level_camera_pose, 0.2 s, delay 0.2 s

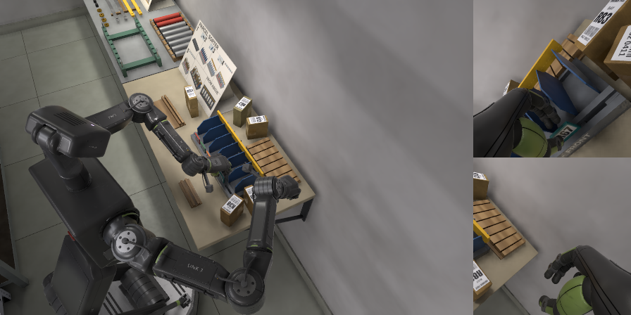R 168 1063 616, 1 100 2, 73 -2 68, 26, tips 15 26 125, 24 67 125, 6 67 125, -10 40 66, -22 39 59. L -47 1249 833, -1 96 27, -89 11 -44, 17, tips 14 -30 124, 24 -62 125, 7 -63 126, -10 -42 59, -21 -40 53. Base. Camera 1326, 1 81 59, 100 -1 0
R542766404501600502573498568026t500500500i500500500m500500500r500500500l500500500 L488812458499596527411511456017t500500500i500500500m500500500r500500500l500500500 B500500500

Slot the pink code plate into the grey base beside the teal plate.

Ri500501500 L484797466499596528411512455019i500499500m500498500r500500505l500501504
